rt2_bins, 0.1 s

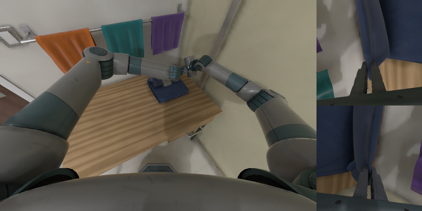R 848 -171 962, 68 34 -65, 58 28 76, 8. L 761 7 962, 68 34 -65, -58 -28 -76, 9. Base. Head 0 54. Camera 130 -2 1483, 58 0 -82, 0 -100 0

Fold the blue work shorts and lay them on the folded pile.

0 123 125 125 127 129 128 245 122 125 125 127 128 128 244 128 128 128 128 128
